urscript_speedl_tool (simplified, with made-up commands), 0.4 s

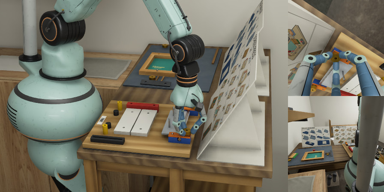R 105 700 1255, 0 100 0, -98 0 21, 20, tips 0 -19 146, 15 8 146, -15 9 146. Base. Camera 766, -1 42 91, 100 3 0

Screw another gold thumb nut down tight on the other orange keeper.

speedl(in_tool([0.002, 0.000, 0.000, 0.00, 0.00, 0.59]), a=5)
rq_move(246)
set_thumb([0.000, 0.000, 0.000])
set_index([0.000, 0.000, 0.000])
set_middle([-0.003, -0.003, 0.002])
set_base([0.000, 0.000, 0.000])
